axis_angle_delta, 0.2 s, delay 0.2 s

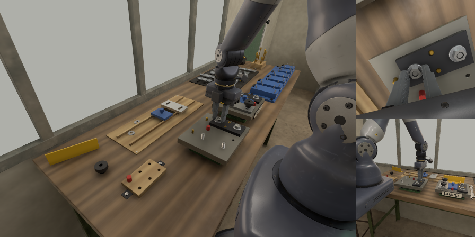R 358 -204 81, -1 1 -100, -99 15 1, 24. Base. Camera 157 352 438, 48 -69 -54, -81 -58 2

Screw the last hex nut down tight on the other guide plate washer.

position: 0.0 0.0 -0.1; rotation: 0.00 0.00 1.00 51.9
